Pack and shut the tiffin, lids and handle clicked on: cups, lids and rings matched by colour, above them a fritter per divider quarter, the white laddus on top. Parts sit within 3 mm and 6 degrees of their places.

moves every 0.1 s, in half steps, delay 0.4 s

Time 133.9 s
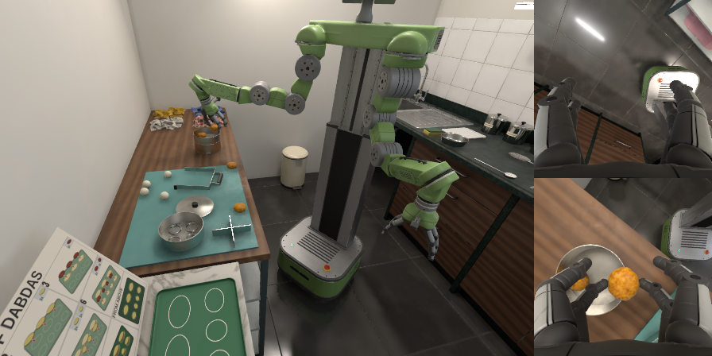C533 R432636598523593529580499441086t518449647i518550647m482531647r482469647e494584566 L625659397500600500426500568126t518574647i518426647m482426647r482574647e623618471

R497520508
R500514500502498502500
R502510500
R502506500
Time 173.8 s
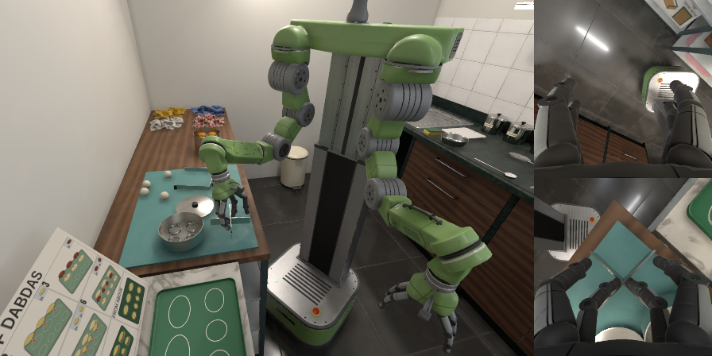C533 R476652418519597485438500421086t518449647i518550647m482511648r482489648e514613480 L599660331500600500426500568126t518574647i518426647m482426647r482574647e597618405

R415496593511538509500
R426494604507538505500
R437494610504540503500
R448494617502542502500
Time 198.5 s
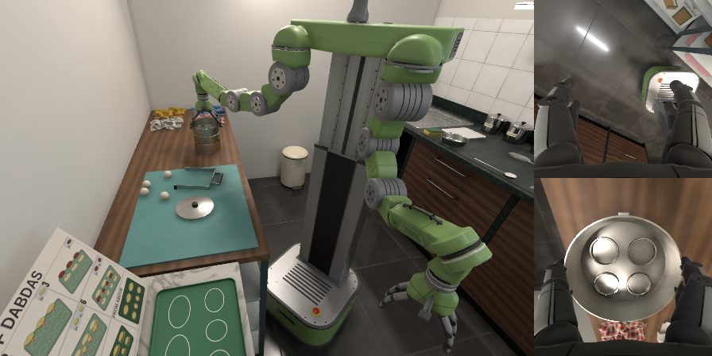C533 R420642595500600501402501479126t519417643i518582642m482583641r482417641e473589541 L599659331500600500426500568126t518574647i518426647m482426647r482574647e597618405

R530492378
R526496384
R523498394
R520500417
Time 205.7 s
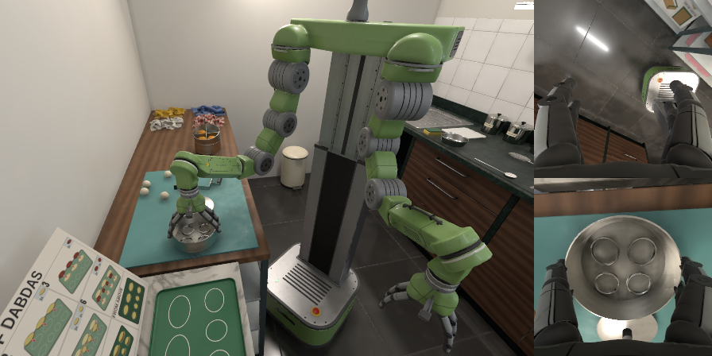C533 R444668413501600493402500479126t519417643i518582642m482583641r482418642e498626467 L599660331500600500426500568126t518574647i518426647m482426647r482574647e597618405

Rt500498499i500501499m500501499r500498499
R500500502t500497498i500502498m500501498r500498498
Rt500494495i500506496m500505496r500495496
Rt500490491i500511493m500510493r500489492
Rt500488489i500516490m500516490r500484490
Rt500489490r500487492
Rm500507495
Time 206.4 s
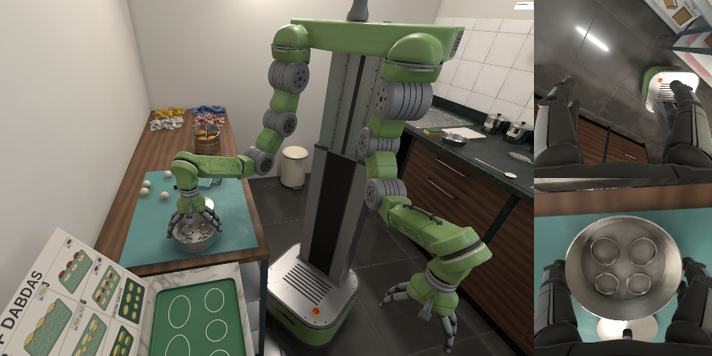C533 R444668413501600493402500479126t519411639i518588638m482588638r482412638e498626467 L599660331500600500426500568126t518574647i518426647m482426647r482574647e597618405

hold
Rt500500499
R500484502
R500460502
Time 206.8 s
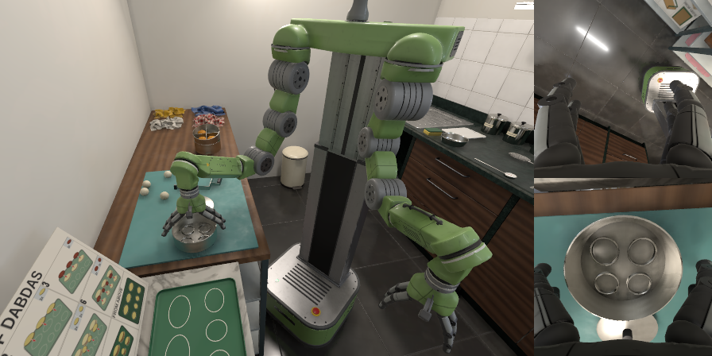C533 R444668413501600493402499479126t519399628i518601629m482602629r482398629e498626467 L599660331500600500426500568126t518574647i518426647m482426647r482574647e597618405

R499444522
R493444557502502500500
R489456592504504500500
R484472615506504499500
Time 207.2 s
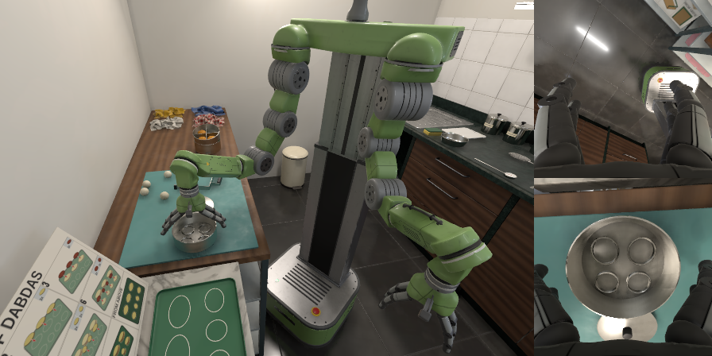C533 R444664413501600493402499479126t519399627i518602629m482602629r482397629e498625467 L599660331500600500426500568126t518574647i518426647m482426647r482574647e597618405

R483484627506504499500
R483488629508506501500
R483488629508508501500
R481488629510508501500
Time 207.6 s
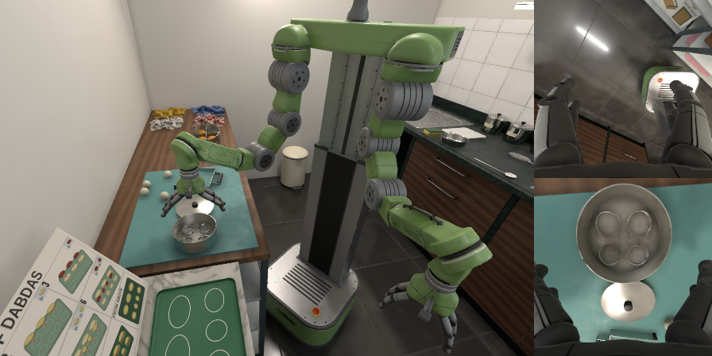C533 R441655429500600494402499481126t519399627i518602629m482602629r482397629e499622473 L599660331500600500426500568126t518574647i518426647m482426647r482574647e597618405

R482490631510506501500
R484490631510506501500
R484488631510508499500
R484488631510508501500
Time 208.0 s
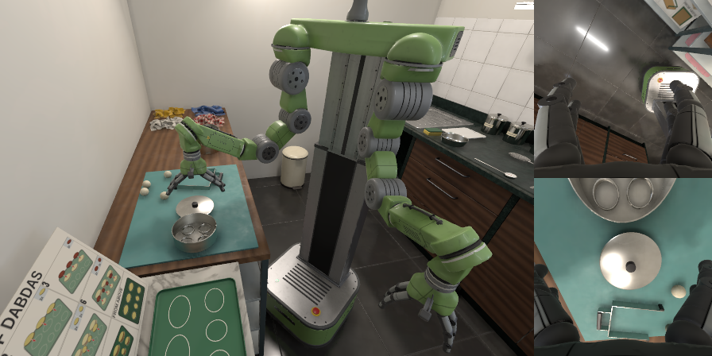C533 R437652456500600499401499486126t519399627i518602629m482602629r482397629e504618483 L599659331500600500426500568126t518574647i518426647m482426647r482574647e597618405

R484488631510508501500
R484488631510508501500
R483488629510508501500
R484488631510508501500
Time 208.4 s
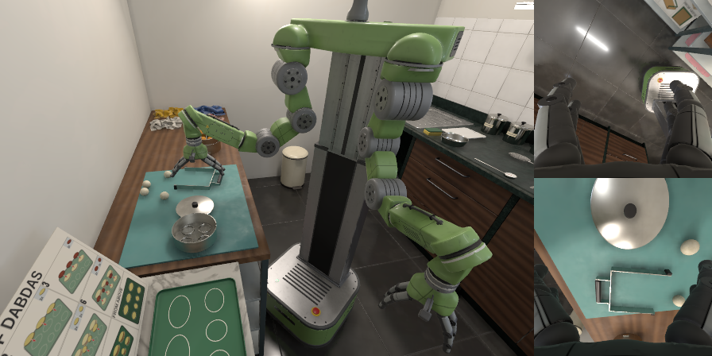C533 R433650486499600505400500492126t519399627i518602629m482602629r482397629e505615488 L599659331500600500426500568126t518574647i518426647m482426647r482574647e597618405

R483488629510510501500
R484488631510510499500
R484488631510508499500
R483488629510508501500
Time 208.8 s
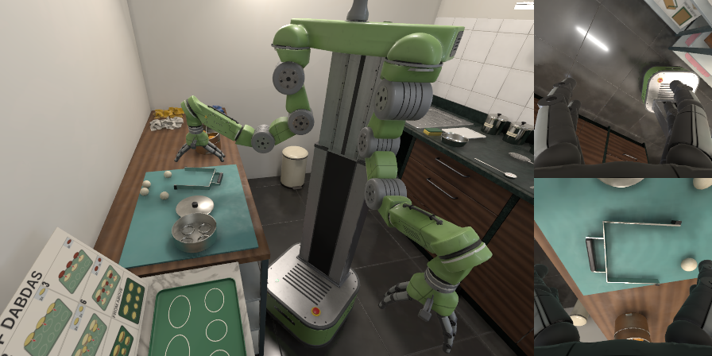C533 R430647510499599510400500497126t519399627i518602629m482602629r482397629e501613493 L599660331500600500426500568126t518574647i518426647m482426647r482574647e597618405

R484488631510508501500
R484486631510506501500
R484486631510506501500
R484486631508506501500
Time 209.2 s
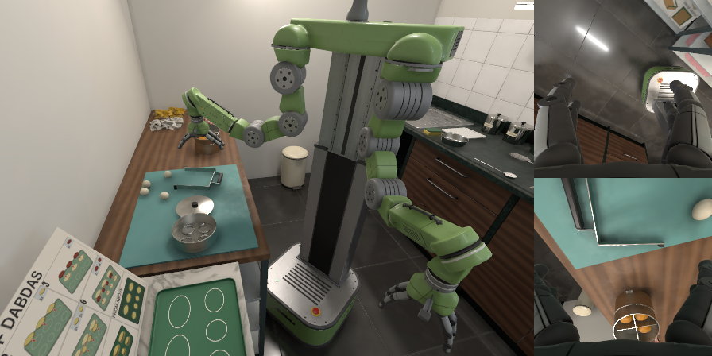C533 R426645540501599517400500504126t519399627i518602629m482602629r482397629e493611502 L599659331500600500426500568126t518574647i518426647m482426647r482574647e597618405

R485486625508506501500
R486488615508506501500
R487490596
R492490580504502502500
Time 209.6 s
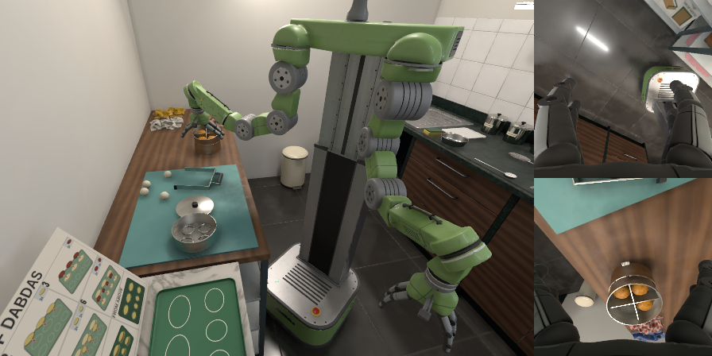C533 R422642564502598521400501508126t519399627i518602629m482602629r482397629e483607514 L599659331500600500426500568126t518574647i518426647m482426647r482574647e597618405

R495492557504502502500
R497494539
R499496524
R500496514
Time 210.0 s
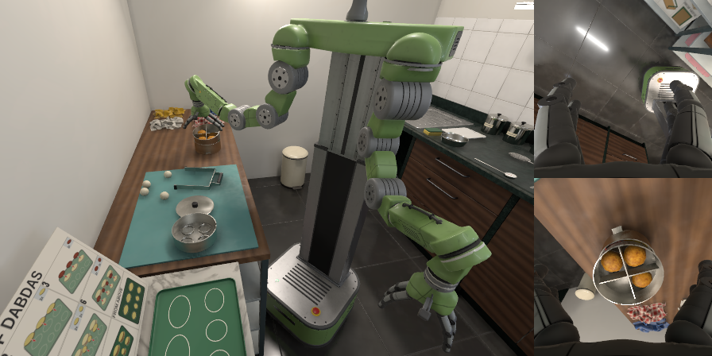C533 R419640586504597524401501511126t519399627i518602629m482602629r482397629e477601525 L598659332500600500426500568126t518574647i518426647m482426647r482574647e597618405

R501498508
R503496506
R502498504
hold
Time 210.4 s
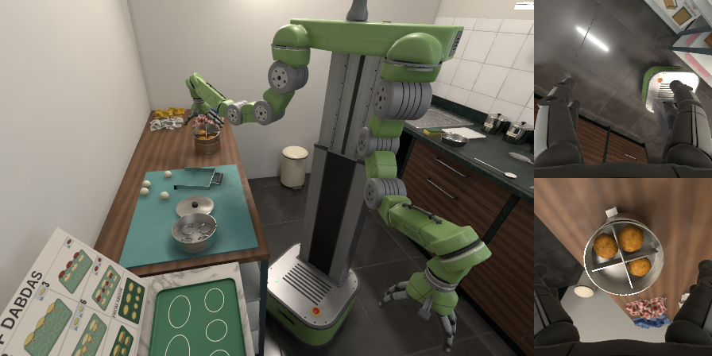C533 R419640591503597525401500512126t519399627i518602629m482602629r482397629e475599529 L599659331500600500426500568126t518574647i518426647m482426647r482574647e597618405

hold
R502500500t500501501m500499500r500501500
R503518506t500505505i500495504m500494504r500506504
R503536512i500495503m500494503
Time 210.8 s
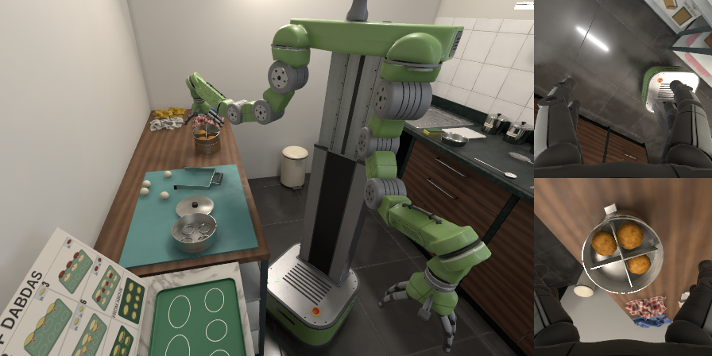C533 R419640592503597525401500512126t519399627i518602629m482602629r482397629e475599529 L599659331500600500426500568126t518574647i518426647m482426647r482574647e597618405

R506548513t500504504m500495503r500505503
R504548514t500503502i500496502r500504502
R503540512t500504502i500498501m500497502
R503526508t500501500i500498501m500499500
R503516506502500502500m500501500
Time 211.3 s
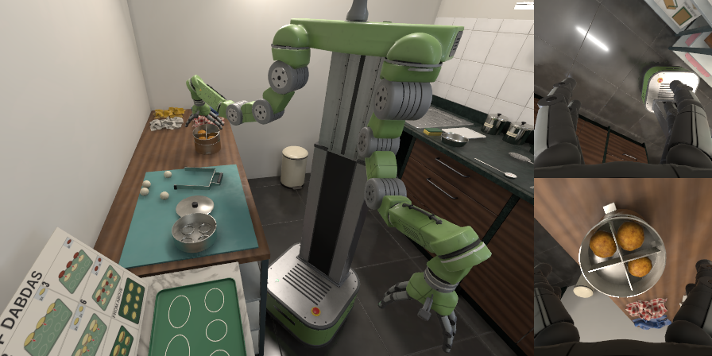C533 R419647594503597525401500512126t519404632i518597632m482595633r482403632e475601530 L599659331500600500426500568126t518574647i518426647m482426647r482574647e597618405

R502510504
R502504502
hold
Rm500499500
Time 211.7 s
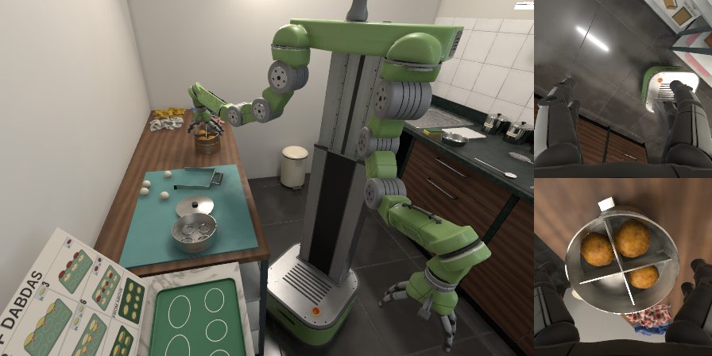C533 R419654595503597525401500512126t519406633i518594633m482593634r482406634e476602530 L599659331500600500426500568126t518574647i518426647m482426647r482574647e597618405

hold
Rt500498501i500495505m500495505r500505505
Rt500510508i500494505m500493505r500506505
Rt500522513i500489507m500488507r500511507
Rt500518511i500486508m500485508r500514508
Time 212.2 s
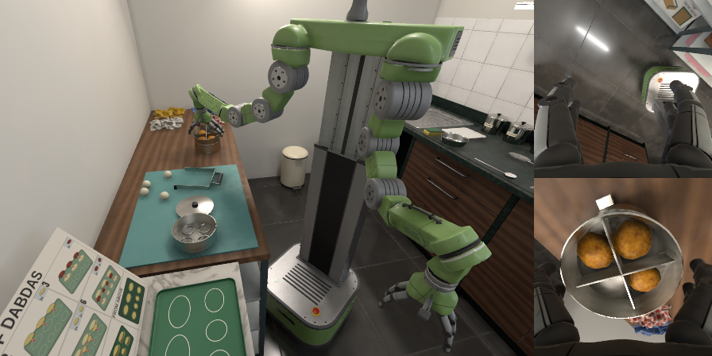C533 R419654596503597526401500512126t519406632i518594634m482594634r482406634e476603530 L598659331500600500426500568126t518574647i518426647m482426647r482574647e597618405

Rt500512507i500487507m500488507r500513507
Rt499511505i500488506m500490505r500513506
Rt499510505i500485506m500487506r500515506
hold
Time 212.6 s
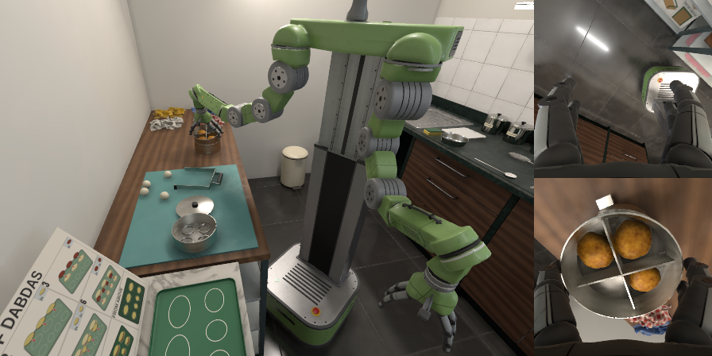C533 R419654596503597526401500512126t519418642i518584641m482584641r482416641e476603530 L599659331500600500426500568126t518574647i518426647m482426647r482574647e597618405

Rt499510505
Ri500486506
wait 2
R502482502498500500500
R502462500492502501500
R501440492482502502500
R505434473474502503500
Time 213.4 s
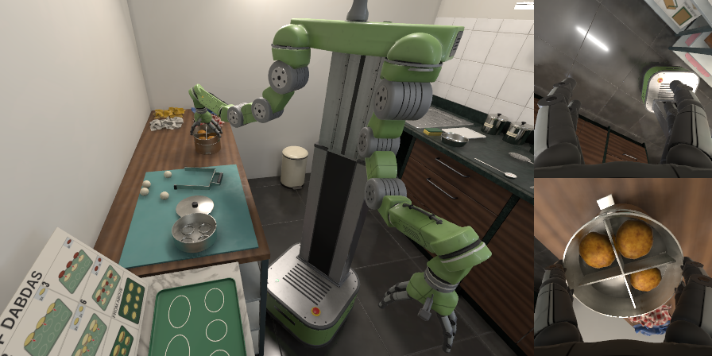C533 R419654596503597526401500512126t518418643i518583641m482583641r482418642e476603530 L599659331500600500426500568126t518574647i518426647m482426647r482574647e597618405

R508452449470502504500
R507478427472502503500
R506496413482502502500
R505502407
